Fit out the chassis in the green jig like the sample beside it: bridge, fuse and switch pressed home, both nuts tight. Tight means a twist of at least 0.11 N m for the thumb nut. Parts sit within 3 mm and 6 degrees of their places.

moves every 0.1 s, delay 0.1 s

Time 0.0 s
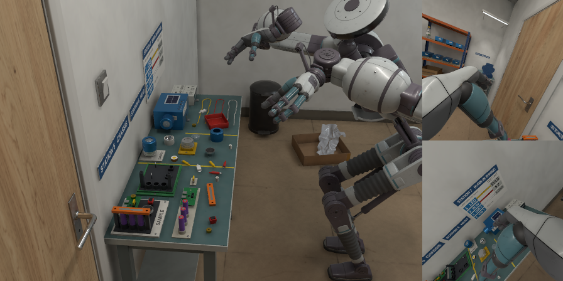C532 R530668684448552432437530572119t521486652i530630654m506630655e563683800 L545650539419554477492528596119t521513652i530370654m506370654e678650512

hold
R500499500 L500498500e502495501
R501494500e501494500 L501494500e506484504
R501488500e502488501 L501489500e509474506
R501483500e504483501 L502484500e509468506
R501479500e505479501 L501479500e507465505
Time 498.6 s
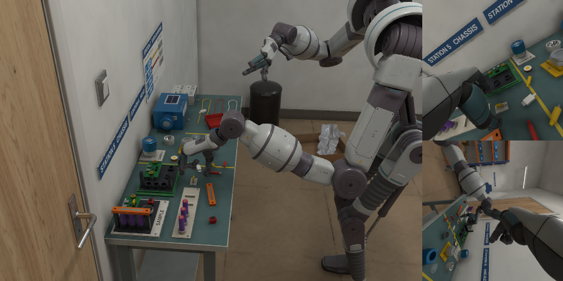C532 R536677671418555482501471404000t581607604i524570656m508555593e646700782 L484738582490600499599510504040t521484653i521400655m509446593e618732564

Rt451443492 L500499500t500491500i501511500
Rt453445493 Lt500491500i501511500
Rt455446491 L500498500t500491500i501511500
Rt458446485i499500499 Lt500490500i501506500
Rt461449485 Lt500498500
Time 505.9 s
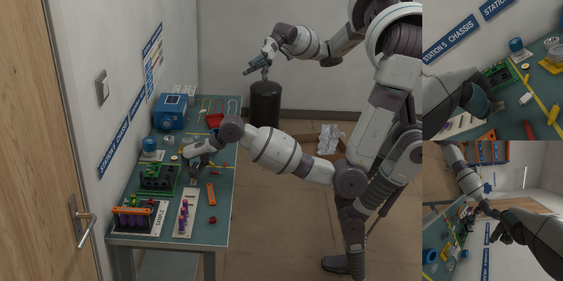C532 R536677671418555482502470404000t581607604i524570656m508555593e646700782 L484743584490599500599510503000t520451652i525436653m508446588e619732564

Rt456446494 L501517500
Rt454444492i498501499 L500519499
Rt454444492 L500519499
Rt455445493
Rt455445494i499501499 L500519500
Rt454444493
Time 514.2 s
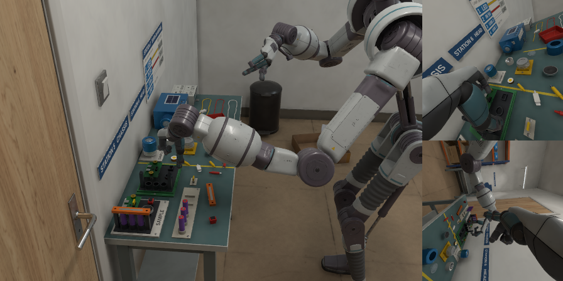C532 R536677671418555482501471404000t575604611i524571657m508555593e646700781 L463727588498600502562503421041t522487652i523405641m509446593e583708548

Rt461448488i498499499 L487494504500514500500t500497493i501504496
Rt458447493 L487494503499514500500t502496491i501504498
Rt456445493 L487495503499513499500t501496491i500504499
Rt456445493i498501499 L487495503499513499500t501496492i500504500
Rt456446494i498501499 L487495504500514500500t501495494i501505500
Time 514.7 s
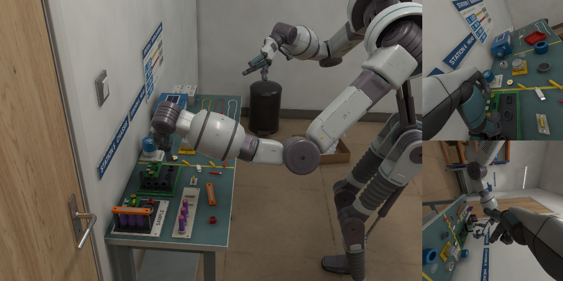C532 R536677671418555482501471404000t581607603i524570656m508555593e646700781 L457724590499600502543502410031t523480639i525410635m509446593e572699550

Rt455446494 L487495504499514500500t501496497i501505500
Rt453444492 L487497503499514500500t501496498i501505500
Rt453443492i499501499 L487497503499513500500t500497499i500505500
Rt455445493 L488498503499513500500t500497500i500505500
Rt455445493 L489499503499514500500t500495500i500505500
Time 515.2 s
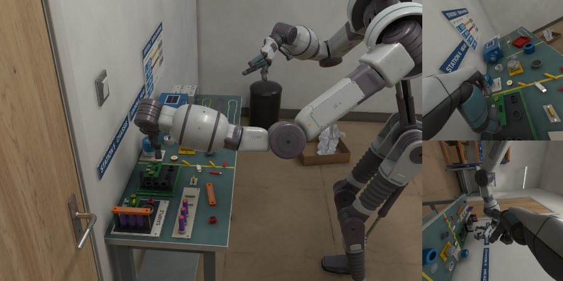C532 R536677671418555482501471404000t581607604i524570656m508555593e646700781 L451723591499600501520501402021t524473633i526418635m509446593e560687555

Rt454445493 L490500503499514500500t500495500i501505500
Rt452443492 L491501502499512500500t500495500i501505500
Rt452443492i499501500 L492503502499510500500t500495500i501505500
Rt454445493 L494504501499509500500t500495500i500505500
Rt454445493 L497505501499507500500t500496500
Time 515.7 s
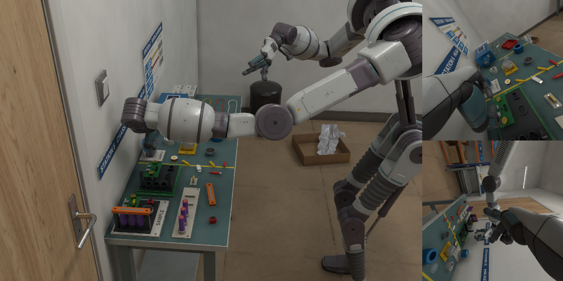C532 R536677671418555482501471404000t581607604i524570656m508555593e646700781 L446724593500600500496500400009t524465634i527427635m509446593e550674562

Rt453444492 L499505500500505500500t500496500i500502500
Rt452443492i500501499 Lt500496500
Rt452443491 L500501500t500495500
Rt453445493 Lt500495500
Rt451443492 Lt500495500
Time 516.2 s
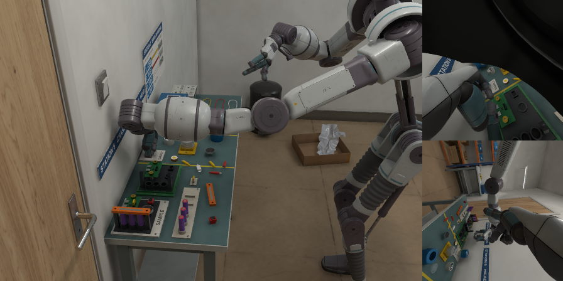C532 R536677671418555482501471404000t581607604i524570656m508555593e646700781 L445725593500600500490500400001t524459634i527429636m509446593e547670565

Rt453445493 Lt500498499i500502499
Rt455447498i500505500 Lt501494496i502507496m500500497
Rt453445515i498520501 Lt501489494i502511494m500501496
Rt455430534i497541500 Lt501489495i502510495m500500496
Rt458412539i497551495 Lm500500496
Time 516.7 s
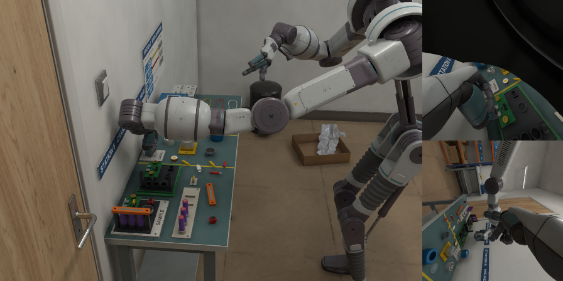C532 R536677671418555482501471404000t575605610i523581658m508555593e646700782 L445725593500600500490500400000t525451631i528436632m509446590e547670565

Rt452390543i498543494 Lt501492496m500500496
Rt442369545i498527493 Li501505497m500500496
Rt446374547i499514496 Lt501493496m500500496
Rt445382533 Li501504497m500500496
Rt439444509 Lm500500496
